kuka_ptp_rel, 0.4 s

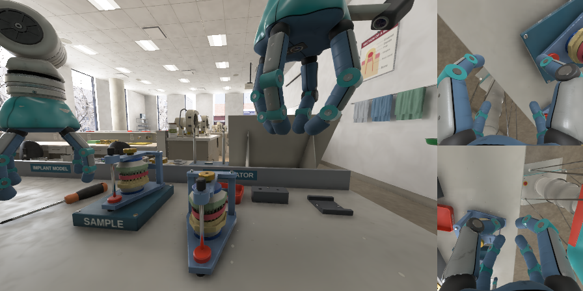R joints 125 53 -90 120 -57 75 140, 322 -97 215, 0 1 -100, -59 81 1, 26, tips 0 -20 123, 19 0 123, 0 20 123, -20 0 124. L joints 109 71 -101 114 -71 73 60, 425 257 128, 0 -1 -100, 100 3 0, 96, tips 0 55 123, 54 0 123, 0 -54 123, -55 0 123. Torso joints 392. Base. Camera 169 -6 207, 99 -7 -11, -7 -100 0

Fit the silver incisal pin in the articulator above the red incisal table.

R: PTP_REL {A1 0.86, A2 6.62, A3 1.08, A4 4.98, A5 1.52, A6 1.98, A7 -0.79}
R: GRIP(26.2)
L: PTP_REL {A1 -0.03, A2 0.00, A3 -0.01, A4 -0.05, A5 0.01, A6 -0.01, A7 -0.06}
L: GRIP(96.0)
